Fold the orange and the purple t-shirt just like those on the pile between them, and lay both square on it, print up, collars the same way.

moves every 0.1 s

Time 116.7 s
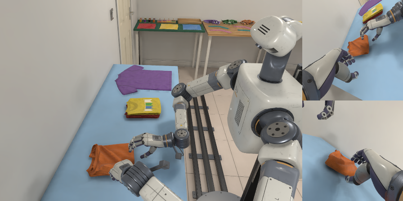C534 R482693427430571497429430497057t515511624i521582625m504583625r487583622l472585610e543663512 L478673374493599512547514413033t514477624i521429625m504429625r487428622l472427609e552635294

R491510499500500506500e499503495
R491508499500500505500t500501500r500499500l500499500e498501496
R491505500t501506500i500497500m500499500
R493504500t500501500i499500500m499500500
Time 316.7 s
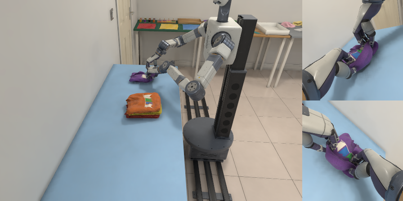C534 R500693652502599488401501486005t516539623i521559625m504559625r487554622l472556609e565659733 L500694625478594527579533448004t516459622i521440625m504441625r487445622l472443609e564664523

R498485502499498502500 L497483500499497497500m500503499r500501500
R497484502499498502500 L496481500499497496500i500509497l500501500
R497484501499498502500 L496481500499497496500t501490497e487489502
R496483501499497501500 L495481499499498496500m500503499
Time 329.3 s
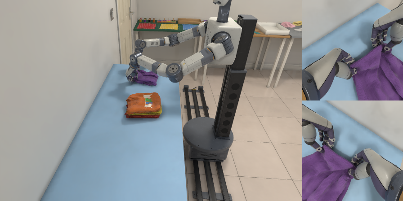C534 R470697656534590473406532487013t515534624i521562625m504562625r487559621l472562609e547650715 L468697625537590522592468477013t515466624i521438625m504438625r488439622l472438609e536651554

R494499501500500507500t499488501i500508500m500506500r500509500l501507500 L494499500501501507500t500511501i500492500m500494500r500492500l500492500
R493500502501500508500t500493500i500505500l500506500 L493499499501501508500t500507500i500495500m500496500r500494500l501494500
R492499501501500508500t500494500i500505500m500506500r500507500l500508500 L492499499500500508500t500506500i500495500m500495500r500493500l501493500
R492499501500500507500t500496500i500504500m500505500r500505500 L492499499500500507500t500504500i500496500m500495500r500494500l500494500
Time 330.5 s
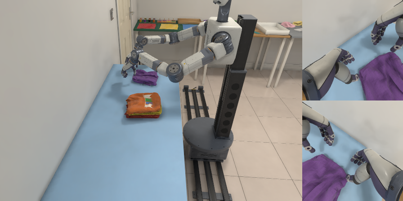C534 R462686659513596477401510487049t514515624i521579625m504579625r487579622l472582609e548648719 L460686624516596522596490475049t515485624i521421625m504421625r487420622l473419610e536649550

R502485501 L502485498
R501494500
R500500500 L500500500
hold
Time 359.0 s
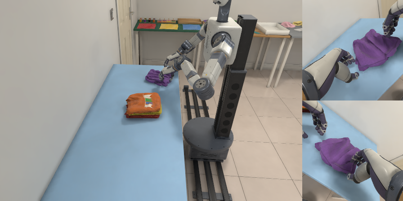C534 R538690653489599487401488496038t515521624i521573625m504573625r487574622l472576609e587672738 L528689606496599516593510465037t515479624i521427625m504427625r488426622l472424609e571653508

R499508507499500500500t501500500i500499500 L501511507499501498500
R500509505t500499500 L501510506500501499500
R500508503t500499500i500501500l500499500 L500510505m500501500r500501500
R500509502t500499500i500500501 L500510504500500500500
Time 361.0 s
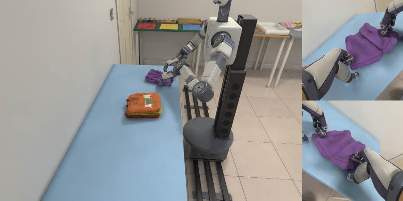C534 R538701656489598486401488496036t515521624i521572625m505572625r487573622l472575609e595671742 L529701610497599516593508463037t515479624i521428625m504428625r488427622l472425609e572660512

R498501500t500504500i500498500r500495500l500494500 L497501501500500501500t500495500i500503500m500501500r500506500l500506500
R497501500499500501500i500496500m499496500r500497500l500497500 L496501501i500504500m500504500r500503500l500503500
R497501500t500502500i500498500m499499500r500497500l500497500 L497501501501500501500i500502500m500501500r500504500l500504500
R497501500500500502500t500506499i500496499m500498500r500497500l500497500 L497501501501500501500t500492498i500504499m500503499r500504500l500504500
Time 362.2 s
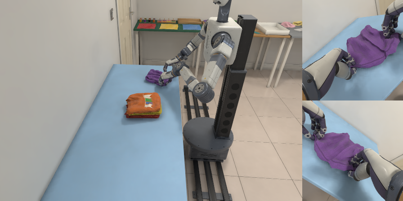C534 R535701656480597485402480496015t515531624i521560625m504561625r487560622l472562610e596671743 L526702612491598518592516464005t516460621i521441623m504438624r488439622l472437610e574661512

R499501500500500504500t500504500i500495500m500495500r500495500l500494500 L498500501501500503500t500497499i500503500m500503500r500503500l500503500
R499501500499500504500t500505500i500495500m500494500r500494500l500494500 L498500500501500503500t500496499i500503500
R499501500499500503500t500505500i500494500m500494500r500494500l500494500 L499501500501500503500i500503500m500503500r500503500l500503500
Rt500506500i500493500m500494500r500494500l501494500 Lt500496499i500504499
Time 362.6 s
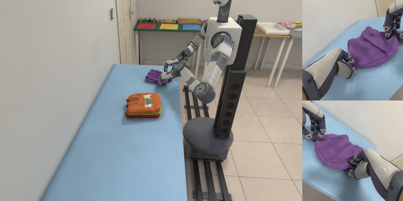C534 R534701656475596484403474496007t515534625i521556626m504556626r487553622l472554610e598671743 L525702612487597520591520464002t516458621i521443624m504440624r488443622l472440610e575662512

Rt500507500i500492499m500493499r500494500l501495500 Lt500495499m500503500r500502500l500502500
R500502500500500500500t500508499i500492498m500493499 Li499505498r500502500l501502500
R500502500t500507498i499494498m500496498 Lt500494498i499505499m500502499
Rt501514496i499491497m501495498 Lm500502499r500502500l500502500
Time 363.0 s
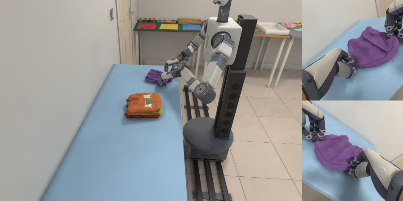C534 R534701656474595484404473496003t515535626i522552626m503552627r487547622l473549610e598671743 L525702612486597520591521464001t516458622i521443624m504442625r488445622l473443610e575662512

Rt502519494i499489496m501493497 Li500506498m500502499
Rt502521493i499488496m501493497 Lt501493498i500506498
hold
R500501500500500499500 L500499500500500499500m500502499
R500500500500500497500 L499498500r500501500l500501500
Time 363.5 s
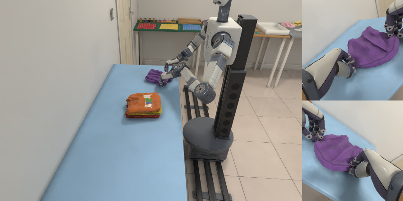C534 R534701656475596485404474496000t515536625i522551626m504551626r487547622l473549610e598671743 L525701612487597520591520464000t516458622i521443625m504443624r488446622l472444610e575662512

R499498500500500496500 L499496500499500498500i500507498m500503499
R498496501501499495500 L499495499499499496500
R498494502501499493500 L498493499498499495500
R497491502500499492500 L498491499498499495500t500492497e488493503
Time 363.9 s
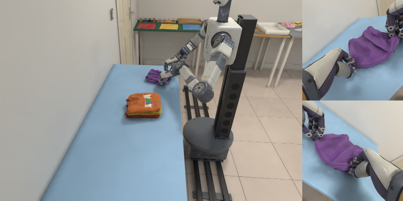C534 R534699656482597485402481495000t514536625i522551626m504550626r487547622l473549610e595670743 L525699611491598518592515464000t516458622i521443625m504444624r488447622l472445610e573660512

R497489502500499491500 L497489499498499494500e486492503
R496487502501499490500 L497488499497498493500e485492504
R495486502501500490500 L497486499497498492500r500501500
R495486503501500490500 L497486499497498492500
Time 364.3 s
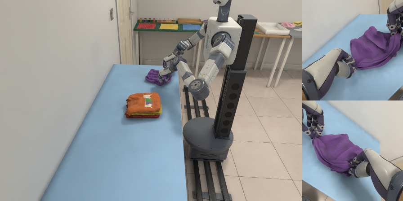C534 R533694657495599486400494494000t514536625i522550626m504549626r487547622l473549610e588667742 L524694611500599515594505466000t516458622i521443625m504444624r488447622l472445610e567657514

R495486503501500490500 L497486499497498492500
R495485503500500491500 L497486500497498492500
R495485502500500491500 L497485500498498492500
R495485503501500492500 L496485500498498493500m500502500
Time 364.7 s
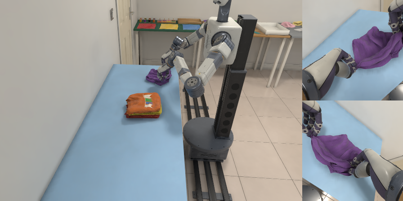C534 R531689658508599486400508495000t514536625i522550626m504549626r487547622l473549610e581665741 L523689611511599511595493469000t516458622i521444625m504444624r488448622l472445610e561655517

R494486503501500493500 L496485499498498493500
R494487502500500493500 L497486500498498493500l500501500
R495488502500500494500 L497487500498498494500i499507498m500502499
R496490502500500496500 L498490500498499495500
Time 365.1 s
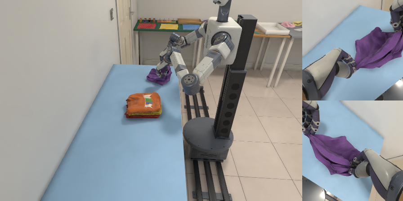C534 R529682660519597487402518495000t514536625i522550626m504549625r487547622l473549610e575662739 L522682610521597508594482472000t516458622i521444625m504445624r488448622l472446610e556652520

R497491501500499497500t503520493i498489496 L498492500499499496500t501492497
R498494501 L498494500499499498500
R498496501500500499500 L499496500499499499500t501491497
hold
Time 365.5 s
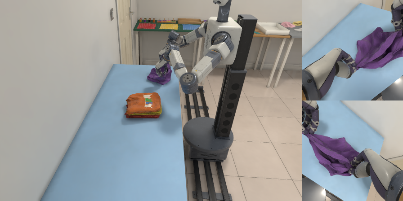C534 R528680660521597487402520494000t514536625i523550626m504549625r487547622l473549610e573661739 L522680610524597507594479474000t516458623i521444625m504445624r488448622l472446610e553651522

Li500507497m500502499
Lr500501500
Li500508497l500501500
hold
hold
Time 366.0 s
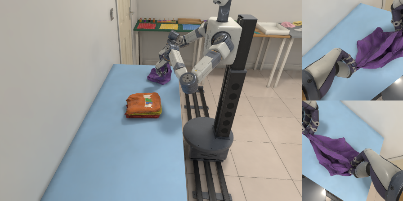C534 R528680660521597487402520494000t514536625i523550626m504549625r487547622l473549610e573661739 L522680610523597507594479474000t516458623i521444625m504445624r488449622l472447610e553651522

hold
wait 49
R499497500500500499500 L499498500
R497494501500501499500 L497494501500500499500
R494490501 L495490501
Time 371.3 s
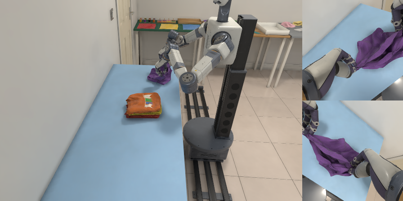C534 R528679660522597487402521495000t514536625i523550626m504549625r487547622l473549610e572661738 L521678610524597507594479474000t516458623i522444625m504445624r488449622l472447610e552651522

R493488502501501499500 L494488501500499499500
R490485503501501498500 L492485502500499498500
R488483503500502498500 L489483502500499498500
R486482503e487487499 L487483502
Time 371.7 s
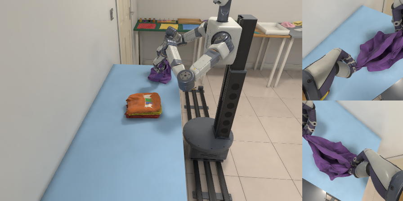C534 R524673661523596487403523497000t514536625i523550626m504549625r487547622l473549610e568658737 L518673611526596508594477475000t516458623i522444625m504445624r488449622l472447610e549648524

R486484503500501499500e487482502 L486484502499499499500
R485485504e488479505 L486485503
R484486504e489483502 L485486503
R483487504e491488499 L484487503
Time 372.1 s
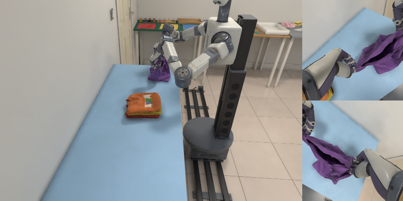C534 R517666663524596486403524498000t514536625i523550626m504549625r487547622l473549610e563651738 L511666612527596507594476476000t516458623i522444625m504445624r488449622l472447610e545645528

R482487503 L482487503
R481488503 L480488502
R480489503 L480489502
R479491504 L479491503
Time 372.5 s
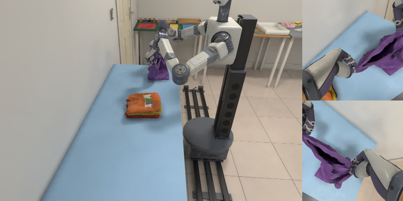C534 R509661664524596486403524497000t514536625i523550626m504549625r487547622l473549610e559647736 L503661613527596507594476476000t516458623i522444625m504445624r488449622l472447610e541642531

R479494504 L479494503
R480497504 L479498503
R479499503 L479500503
R479502503 L479502503
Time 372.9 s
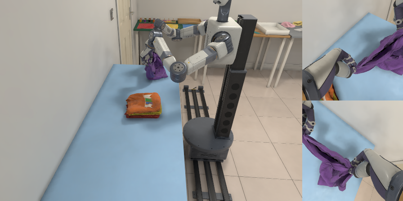C534 R500660666524596486403524497000t514536625i523550626m504549625r487547622l473549610e556645734 L494660615527596507594475476000t516458623i522444625m504445624r488449622l472447610e538640535

R478504503 L479503503
R478504503 L478504503
R478505503 L478505503
R479505503 L478506503
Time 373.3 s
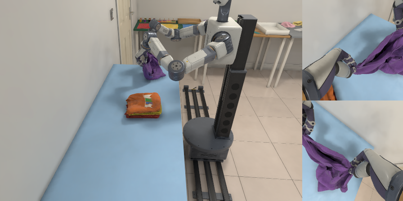C534 R491662667524596486403524497000t514536625i523550626m504549625r487547622l473549610e554645731 L485662616527596507594475476000t516458623i522444625m504445624r488449622l472447610e536640539

R479506503 L479506503
R480507503 L480506503
R481507503 L481507502e496497507
R481508503 L481509502e496497507
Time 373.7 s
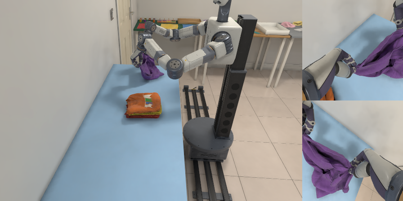C534 R483665668524596486403524497000t514536625i523550626m504549625r487547622l473549610e552644729 L477665617527596507594475476000t516458623i522444625m504445624r488449622l472447610e534639543

R481510502 L482510502
R482512502 L482512503
R482513502 L482513503
R483514503 L482514502
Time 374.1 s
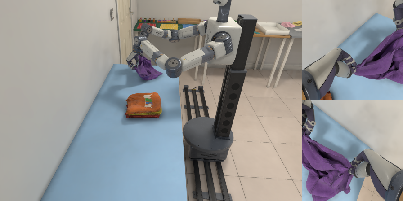C534 R475670669524596486403524497000t514536625i523550626m504549625r487547622l473549610e550645726 L469670618527596507594475476000t516458623i522444625m504445624r488449622l472447610e533639547

R483515503 L483515502
R483515502 L484515502
R483515501 L484515502
R483514502 L484515502
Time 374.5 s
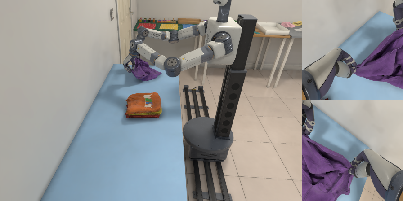C534 R468676670524596486403524497000t514536625i523550626m504549625r487547622l473549610e548645722 L463676619527596507594475476000t516458623i522444625m504445624r488449622l472447610e532640552

R484515502 L483515502
R485515502 L484515502
R485515502 L485515502
R485515502 L485516502
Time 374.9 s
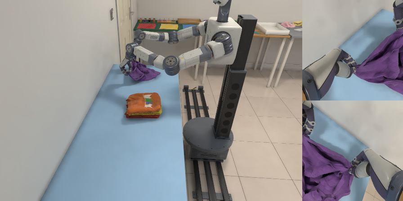C534 R463682671524596486403524497000t514536625i523550626m504549625r487547622l473549610e546646718 L457682620527596507594475476000t516458623i522444625m504445624r488449622l472447610e530640558

R485516502 L485516501
R485516501 L485516501
R485516502 L486516502
R486515502 L486515502
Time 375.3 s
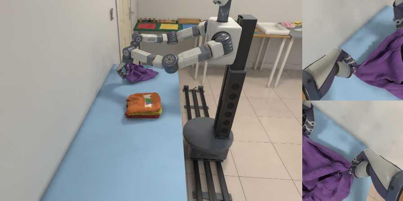C534 R456689672524596486403524497000t514536625i523550626m504549625r487547622l473549610e544646712 L450689621527596507594475476000t516458623i522444625m504445624r488449622l472447610e529640565

R487513502 L487513502
R489511501 L489511502
R491510501 L491509501
R493508501 L492508501
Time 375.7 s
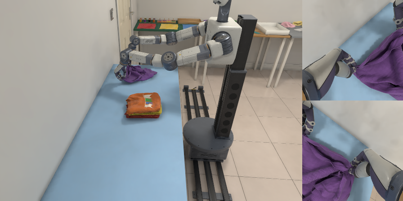C534 R452694672524596486403524497000t514536625i523550626m504549625r487547622l473549610e542645708 L446694621527596507594476476000t516458623i522444625m504445624r488449622l472447610e529639572

R494506501 L493507501
R495505501 L495506501
R496504500 L497503501
L498501500
